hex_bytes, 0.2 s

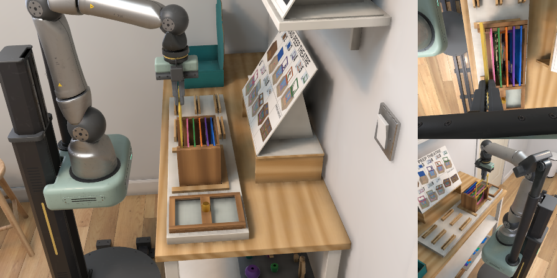R -100 601 1161, 0 100 0, 100 0 6, 3. Camera 871, -2 53 85, 100 3 0

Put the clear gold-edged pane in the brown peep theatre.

7FF80398E800800800FFF
